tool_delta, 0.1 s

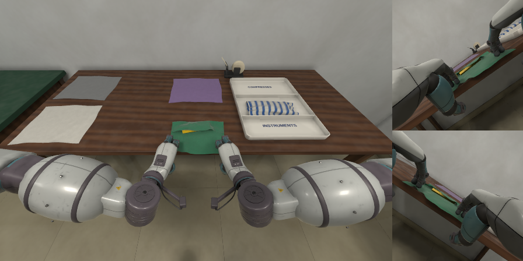R 102 527 327, -6 83 56, -11 -56 82, 58, tips 21 19 153, 30 97 154, 6 98 155. L -93 527 330, 4 83 56, -11 56 -82, 59, tips 21 -18 153, 30 -97 155, 6 -99 154. Base. Head 0 49. Camera 1323, 0 75 66, 100 0 0

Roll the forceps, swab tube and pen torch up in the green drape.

R502491504489501502498t500500500i500500500m500495499 L501509503512501498498t500500500i500500500m501504499 B500500500 E500500
